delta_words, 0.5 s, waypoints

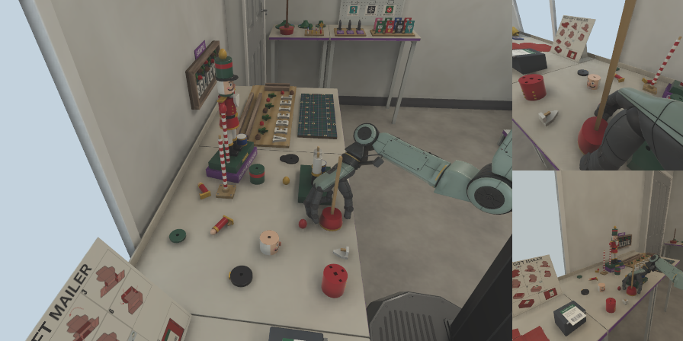R 207 711 695, 4 91 -42, -99 0 -10, 81, tips 19 6 149, 31 106 150, 8 106 150, -14 48 79. Base. Camera 739, -2 61 80, 100 3 0

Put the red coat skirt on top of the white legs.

R right 0 tipaway 0 close 15t500508500i500494500m500492500r500501499 B500500500
